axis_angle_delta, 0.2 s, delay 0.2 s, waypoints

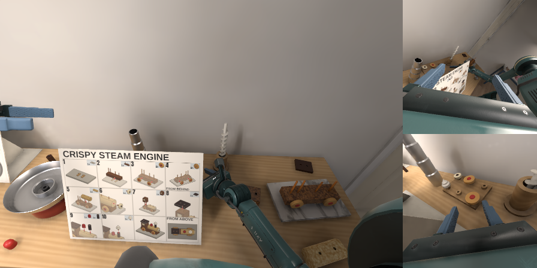R 523 -148 838, 82 29 -49, 33 -94 -1, 56. L 491 199 1212, 3 -96 -27, -91 -14 39, 110. Base. Head -17 41. Camera 110 -25 1431, 72 -22 -66, -29 -96 0

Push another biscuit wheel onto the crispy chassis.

right position: 2.2 0.4 -0.5; rotation: -0.61 0.63 -0.47 0.5; gripper: 5.6
left position: 0.0 0.0 0.0
base: 0.0 0.0 0.0
head: 0.9 0.0
